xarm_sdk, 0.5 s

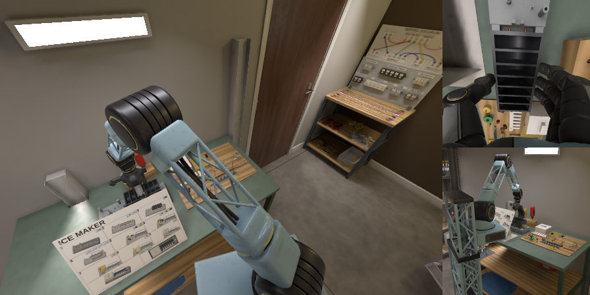R 613 482 133, -1 0 -100, 95 31 -1, 81, tips 0 -54 176, 30 50 178, 0 50 178, -30 50 178. Base. Camera 21 184 928, 70 -17 -69, -24 -97 0
arm.set_servo_cartesian([613.2, 482.0, 132.8, -179.6, -0.3, 108.3])
arm.set_gripper_position(450)
arm.move_thumb(0.0, -54.2, 175.7)
arm.move_index(30.3, 49.6, 177.9)
arm.move_middle(0.0, 49.8, 178.2)
arm.move_ring(-30.3, 49.9, 178.2)
base.move(0.0, 0.0, 0.0)

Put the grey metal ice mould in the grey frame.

arm.set_servo_cartesian([609.2, 496.8, 123.4, -179.7, -0.4, 108.3])
arm.set_gripper_position(364)
arm.move_thumb(0.0, -36.8, 173.8)
arm.move_index(30.3, 38.5, 176.9)
arm.move_middle(0.0, 38.7, 177.2)
arm.move_ring(-30.3, 38.8, 177.1)
base.move(-0.1, 0.0, 0.0)
